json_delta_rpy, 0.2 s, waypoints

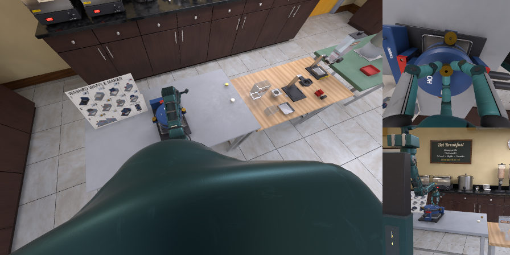R 589 -60 176, 1 0 -100, -95 32 -1, 20, tips 0 -18 151, 16 9 151, -16 10 151. Base. Camera 88 -17 901, 41 -13 -90, -30 -95 0

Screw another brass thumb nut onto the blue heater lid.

{"arm": {"position": {"x": 2.0, "y": -0.6, "z": -0.1}, "rotation": {"roll": -0.1, "pitch": -0.1, "yaw": 0.0}, "grip": 0.16, "thumb": {"thumb_x": 0.0, "thumb_y": 30.9, "thumb_z": -20.0}, "index": {"index_x": -36.9, "index_y": -21.0, "index_z": -32.0}, "middle": {"middle_x": 37.0, "middle_y": -20.0, "middle_z": -29.9}}, "base": {"forward": -0.1, "left": 0.0, "turn_left": 0.0}}
